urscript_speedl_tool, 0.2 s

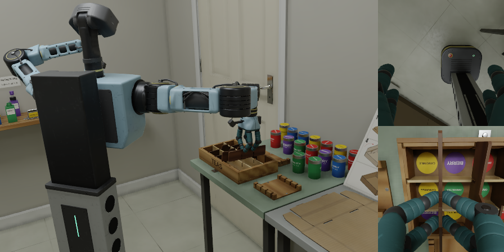R 193 547 1338, -6 100 -3, -46 0 89, 0, tips 18 -7 130, 19 7 130, -19 6 130, -19 -7 130. L -438 356 1630, 0 100 0, 93 0 -37, 112, tips 19 66 131, 19 -66 131, -19 -66 131, -19 66 131. Base. Camera 649, -2 31 95, 100 7 0

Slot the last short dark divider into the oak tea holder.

speedl(in_tool([-0.004, 0.001, 0.035, 0.00, 0.00, 0.00]), a=5) # right
rq_move(255) # right
set_thumb([0.000, 0.000, 0.000]) # right
set_index([0.000, 0.000, 0.000]) # right
set_middle([0.000, 0.000, 0.000]) # right
set_ring([0.000, 0.000, 0.000]) # right
speedl(in_tool([0.000, 0.000, 0.000, 0.00, 0.00, 0.00]), a=5) # left
rq_move(0) # left
set_thumb([0.000, 0.000, 0.000]) # left
set_index([0.000, 0.000, 0.000]) # left
set_middle([0.000, 0.000, 0.000]) # left
set_ring([0.000, 0.000, 0.000]) # left
set_base([0.000, 0.000, 0.00])
